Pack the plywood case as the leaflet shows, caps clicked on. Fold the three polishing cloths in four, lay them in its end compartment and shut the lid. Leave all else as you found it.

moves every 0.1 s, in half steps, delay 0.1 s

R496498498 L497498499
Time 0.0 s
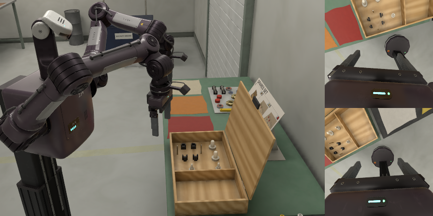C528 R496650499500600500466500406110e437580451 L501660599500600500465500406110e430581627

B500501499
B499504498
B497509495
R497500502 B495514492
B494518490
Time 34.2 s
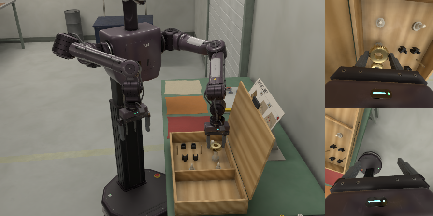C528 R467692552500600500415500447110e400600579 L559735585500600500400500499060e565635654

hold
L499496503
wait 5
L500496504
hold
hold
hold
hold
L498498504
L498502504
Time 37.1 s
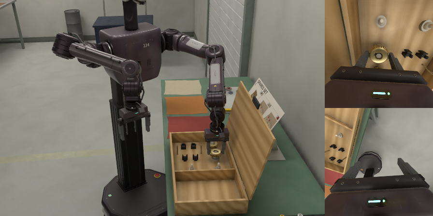C528 R467692552500600500415500447110e400600579 L559743585500600500400500499060e563640652

L497506507
L497506507
L497506507
L499508506
hold
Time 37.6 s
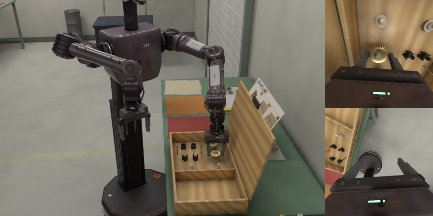C528 R467692552500600500415500447110e400600579 L559746585500600500400500499060e563642652

L499500506
hold
hold
L499498506500500500510
L499498506500500500508
L499498506
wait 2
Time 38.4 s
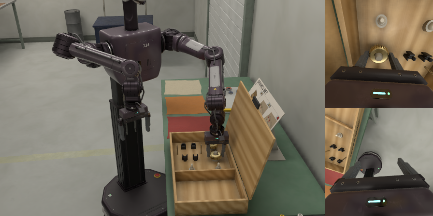C528 R467692552500600500415500448110e400600579 L559747585500600500400500499060e562642652

hold
hold
hold
L499484503500500500492
L498468504
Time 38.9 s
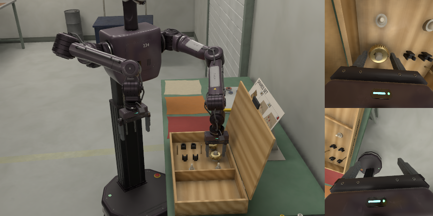C528 R467692552500600500415500447110e401600579 L559747586500600501400500499061e562642652

L498450504
L499436506
L501422516e517458515
L500418531500498500500e528450530
L501436558
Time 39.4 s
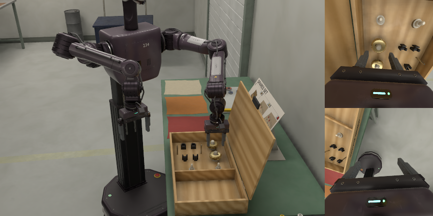C528 R467692552500600500415500447110e401599579 L559730588500600500400500499060e566634655

L500460583500500500500e541464564
L501478594e539468570
L499490600e536486572
L499496600501500502500e533492578
L501498599
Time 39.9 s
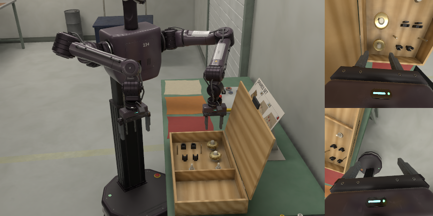C528 R467691552500600500415500447110e401599579 L559722611500600500400500499060e578625675

L504494597
L505494598
L510496598
L514498597
L520498596
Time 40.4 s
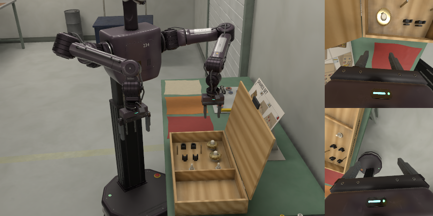C528 R467692552500600500415500447110e401600579 L561721638500600500400500499060e584626701

L524498594
L527498592
L529498591
L530500592
L528500593
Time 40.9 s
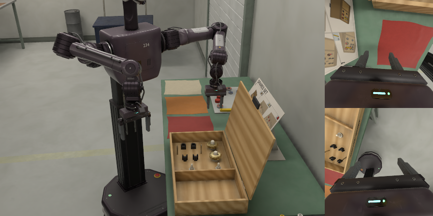C528 R467692552500600500415500448110e401600579 L569720664500600500400500499060e579632731

L524500594500500500500
L521502593e439512583
L521502593e439488572
L522502595e438474563
Re504498500 L519502594e435460555
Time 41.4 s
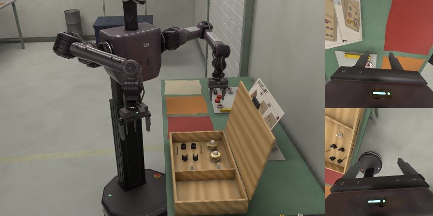C528 R467691552500600500415500448110e401600579 L576721690499600499400499499060e561637758

L517502594e440444543
L515500595e444436531
L515500595e443444526
L515502595
L513504596
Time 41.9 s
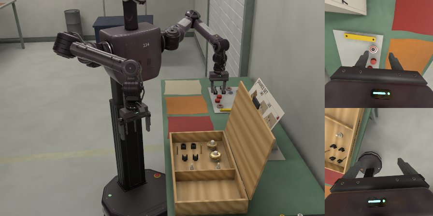C528 R467692552500600500415500448110e401599579 L581722717500600500400500499060e543622770

L512510594
L513520589
L509540570e489502505
L505558549e507516500
L503560524e519520497
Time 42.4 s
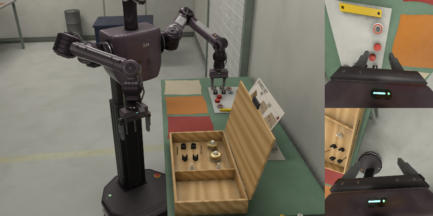C528 R467692552500600500415500448110e401600579 L585730740499600499400499499060e533618773

L500554507e526522496
L497542499
R496500500 L496528500
L496514500
hold
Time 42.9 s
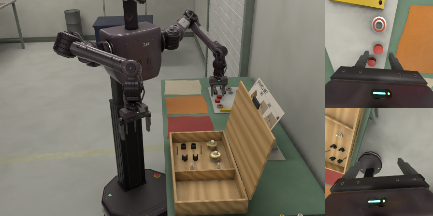C528 R467692552500600500415500447110e401599579 L585742741499600500400499499060e538623772

hold
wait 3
L496498500
hold
L497498499
hold
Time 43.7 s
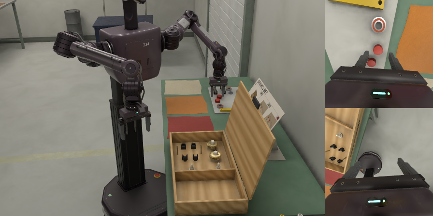C528 R467691552500600500415500448110e401599579 L585742741500600500400500499060e538623772

hold
L498504501500500500492
L498512501
L500520500
L500524500
L499524498
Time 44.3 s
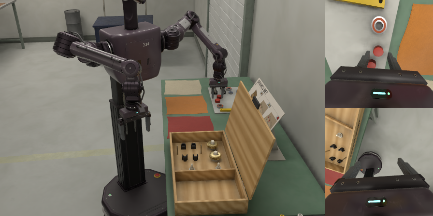C528 R467691552500600500415500448110e401599579 L585746741499600500400499499052e540624772

L498522501501500497500
L498516501
L497510499
L497506499
hold
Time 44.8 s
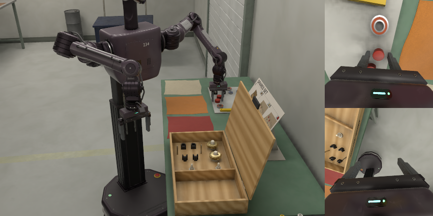C528 R467692552500600500415500447110e401599579 L585751741500600500400500499052e543626770

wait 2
L498498501500500500460
L498498501500500500460
L498498501500500500460
L498498501500500500460
L497498499500500500467
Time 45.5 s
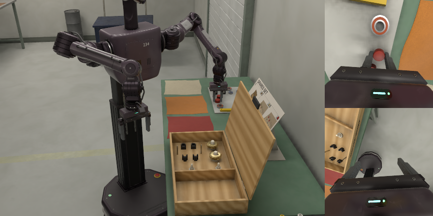C528 R467691552500600500415500448110e401599579 L586751741500600500400500499033e544626770

hold
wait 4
L497484502
L497468502e481492507
L497452502e473488510
L497436499e470480512
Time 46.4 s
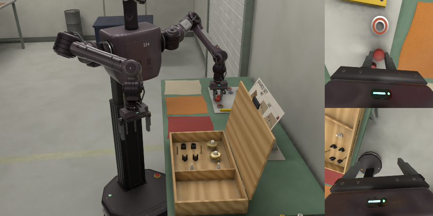C528 R467692552500600500415500448110e401600579 L585748741500600500400500499033e542625771

L496420493e469472510
L495414484e471472507
L491422463e482484505
L488438436
L486462419
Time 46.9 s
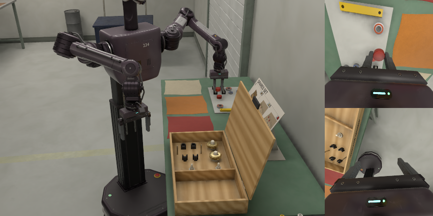C528 R467691552500600500415500448110e401599579 L585727737500600500400500499033e533619774

L484482411
L483490406
L482492405
L482492407
L482492407
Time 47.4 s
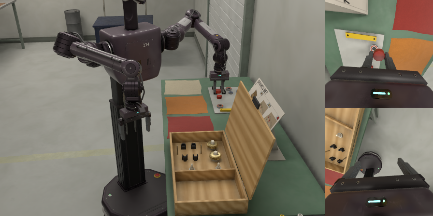C528 R467692552500600500415500447110e401599579 L581721712500600500400500499033e545622769

L479494407
L476496406
L476496409
L476496409500502500500
L473496408
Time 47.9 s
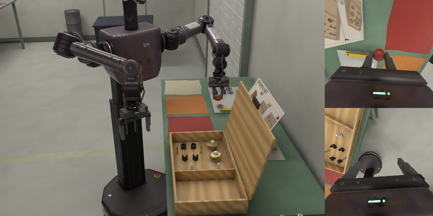C528 R467692552500600500415500447110e401599579 L576720686500600500400500499033e564628754

L469498410
L465498411
L463500412
L463500412e536520397
L463502412e528510395
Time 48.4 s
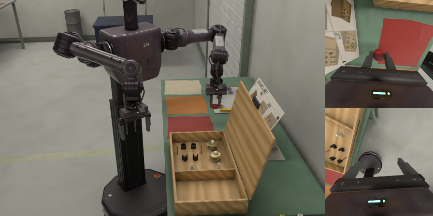C528 R467692552500600500415500447110e401599579 L568720660500600500400500500033e579637730

L467500410497500499500e520494393
L469502410e511482391
L477502411e504472391
Re506502498 L483504409500500500500e494464390
L489506408e485462394
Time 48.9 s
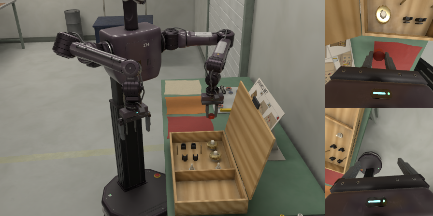C528 R467691552500600500415500447110e401599579 L560721634500600500400500500033e584634701

L493510410e476464399
L496526422e473484413
L498542437
L499550465
L499550487
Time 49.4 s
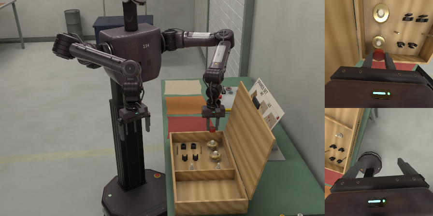C528 R467692552500600500415500448110e401600579 L558727611500600501400500500033e578629676

L500542500
L499528503
L498514504
hold
hold
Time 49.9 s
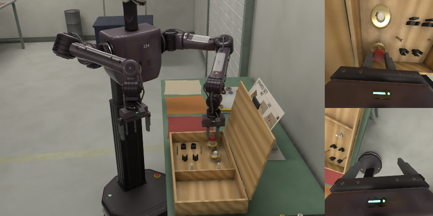C528 R467692552500600500415500447110e401600579 L558737609500600500400500500033e577634673

hold
hold
hold
L500500504
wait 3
L500498500
L502500499
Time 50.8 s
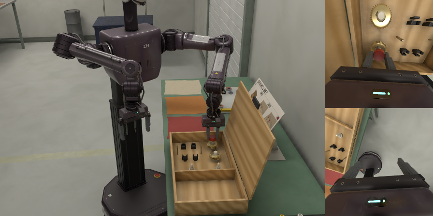C528 R467692552500600500415500447110e401600579 L559737609500600500400500500033e577634673

L503502501
L501504502
L499506503
L499506503
L498504501
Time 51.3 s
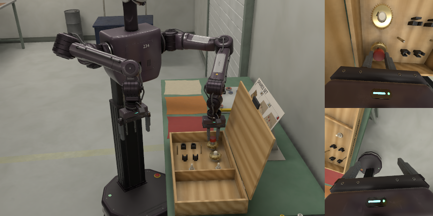C528 R467692552500600500415500447110e401600579 L559739609500600500400500499033e577635672

L498504501
L498504501
L499504503
L499506503
L499506503
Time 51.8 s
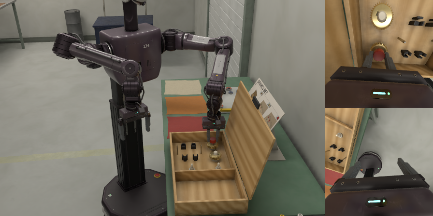C528 R467692552500600500415500447110e401600579 L559740609500600500400500500033e577635672

L498506501
L498504501
L499504503
L499506503
hold
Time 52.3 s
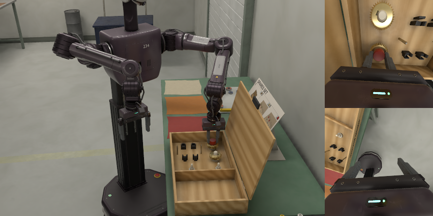C528 R467692552500600500415500448110e401600579 L559742609500600500400500500033e577636672

hold
hold
L499508503
L499514503
L499518503
L499522503
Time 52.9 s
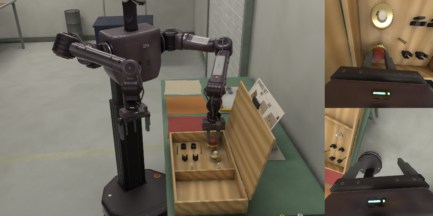C528 R467691552500600500415500447110e401600579 L559742609500600500400500499033e577637671

hold
L500524504
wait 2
L499522506
hold
L498522504
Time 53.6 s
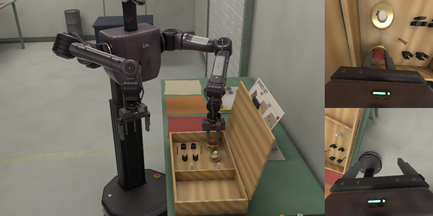C528 R467692552500600500415500447110e401600579 L559743609500600500400500499033e576637671

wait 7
L499518506
L499514506
L498510504
L498506504
L498504504
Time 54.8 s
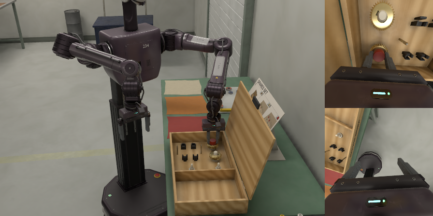C528 R467692552500600500415500448110e401600579 L559743609500600500400500499033e577637671

L498502504
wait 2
L498500504
L498498504
L498496504
L498494504
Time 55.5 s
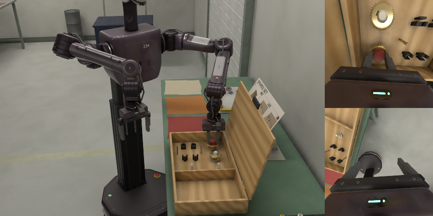C528 R467692552500600500415500448110e401600579 L559743609500600500400500499033e577637672

hold
hold
L498498504500500500500
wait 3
L499498503
hold
hold
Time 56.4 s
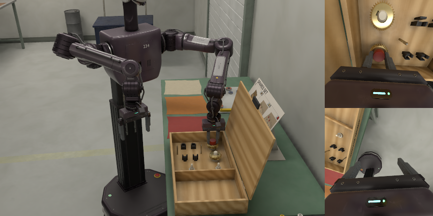C528 R467692552500600500415500448110e401600579 L559743609500600500400500499033e577637672

hold
hold
hold
hold
hold
L499498503500500500519
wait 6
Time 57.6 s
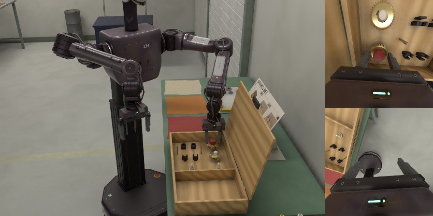C528 R467692552500600500415500447110e401600579 L559743609500600500400500499052e577637672

hold
L499482503
L498464504
L498450504
L498440508
L499428524
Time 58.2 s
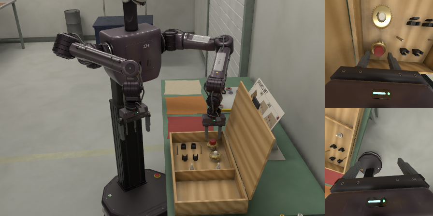C528 R467692552500600500415500447110e401600579 L559734609500600500400500499052e578634674

L499428548503498501500
L500448571e517470558
L502472589500500500500e516470570
L506486596e515478583
L510492598
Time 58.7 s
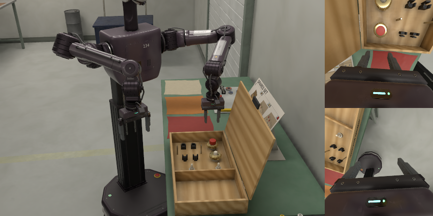C528 R467692552500600500415500448110e401600579 L559721626500600500400500499052e582626689

L515494595
L519496594
L524498594
L527498592
L531498590
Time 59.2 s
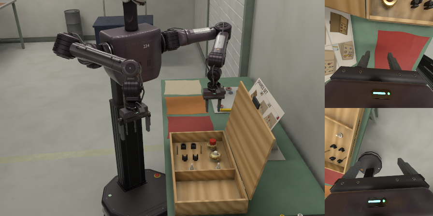C528 R467692552500600500415500447110e401600579 L565720653500600500400500499052e582629718

L529500591
L529500591
L526500590e450524589
L524500591e445506582
L524500594e440494573
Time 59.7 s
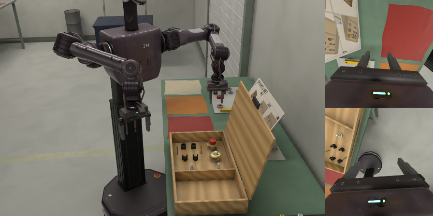C528 R467691552500600500415500447110e401600579 L573720678500600500400500499052e570638747

L522500595e438480567
Re506500498 L520500591e438462556
L520502591e441446545
L520502591e445440533
L518500593e445436525
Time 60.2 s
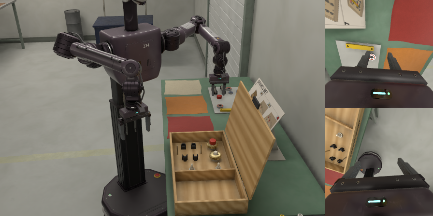C528 R467691552500600500415500447110e401600579 L580721704500600500400500499052e551630766

L517500594e448450519
L517500594e451470517
L517502594e452484518
L517502594
L517502594
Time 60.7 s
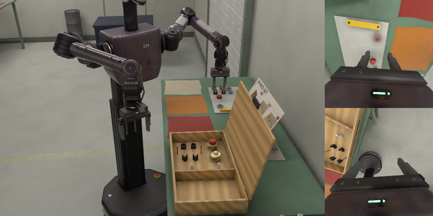C528 R467691552500600500415500448110e401600579 L585721730500600500400500499052e536618772

L517506594
L515514587
L511538574
L509562556e519524500
L505576530e529536498
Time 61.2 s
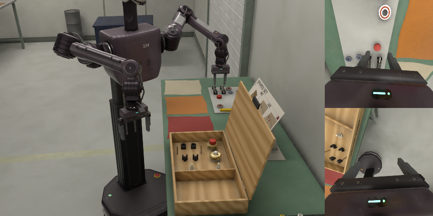C528 R467691552500600500415500448110e401600579 L589728753500600500400500499052e531615773

L499578510e535538495
L498566501e529530493
L497554499e526526493
L496540500e520522494
L498526501
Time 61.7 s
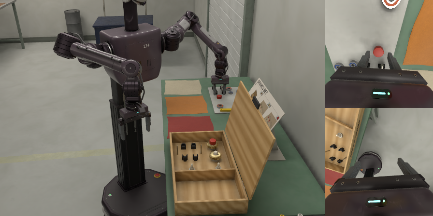C528 R467691552500600500415500448110e401600579 L590747756500600500400500499052e539624772

L498514501
hold
hold
hold
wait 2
L494498499
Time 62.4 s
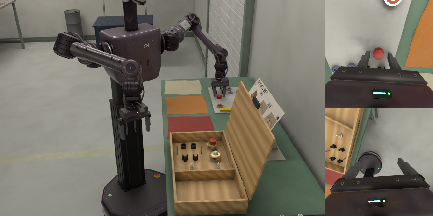C528 R467692552500600500415500448110e401600579 L590750756500600500400500499052e540626772

hold
hold
hold
L500500500500500500492
L502502499
L502504499
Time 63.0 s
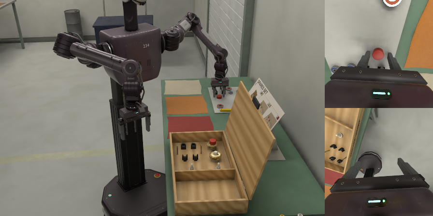C528 R467691552500600500415500448110e401600579 L590750756500600500400500499052e540626772

hold
L498500501
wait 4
L498498501500500500460
L498498501500500500460
L497498499500500500460
hold
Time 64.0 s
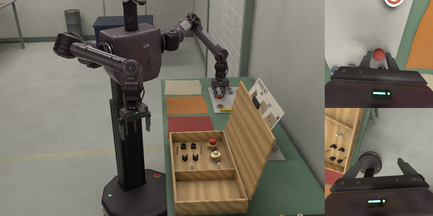C528 R467691552500600500415500448110e401600579 L591751756500600500400500499044e541627771

L498498501500500500462
hold
hold
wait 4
L497484499
L497468499
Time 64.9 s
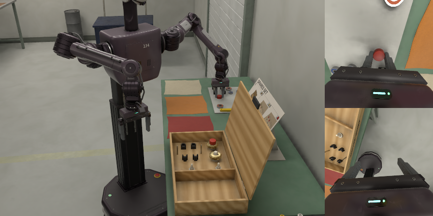C528 R467692552500600500415500448110e401600579 L591751755500600500400500499032e542627771

L496450500
L496434500
L496420493e466472510
L494412483
L489422457
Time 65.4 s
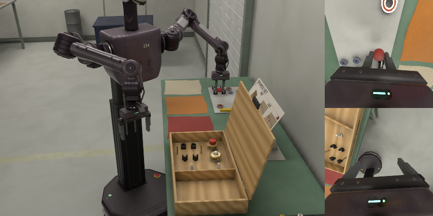C528 R467691552500600500415500448110e401600579 L590736755500600500400500499032e534620773

L485440431
L482464415
L480484409
L480492404497502499500
L477494403e537520488
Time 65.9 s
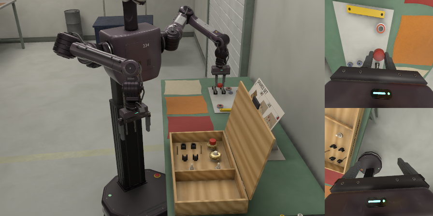C528 R467692552500600500415500448110e401600579 L587722736500600501400500499032e534616773

L478494405500500500500e549526483
L480494404e560526476
L478494402e564524471
L478494405e568522462
L476494406e572514450
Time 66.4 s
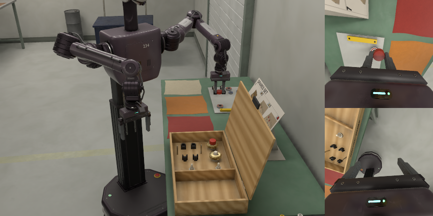C528 R467691552500600500415500447110e401600579 L582720708500600500400500499032e548622767

L473496406e574518441
L473496406
L473496406
L469498406
L468498409
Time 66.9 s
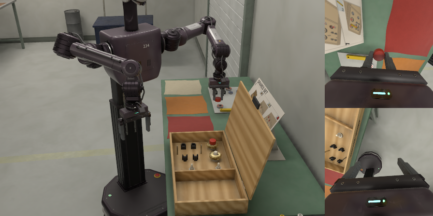C528 R467692552500600500415500447110e401600579 L575720682500600500400500499032e567629751

L466498413
L465498415e544530408
L465500415e540512402
L463502412e531506393
L467500407e524498392
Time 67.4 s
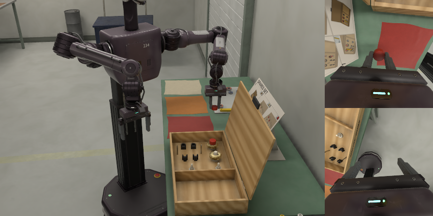C528 R467692552500600500415500448110e401600579 L567720656500600500400500499032e580638727

L469502406e515482386
L476502406e508470389
L481502406e495462392
L485502405e484456389
L491500404e476464395
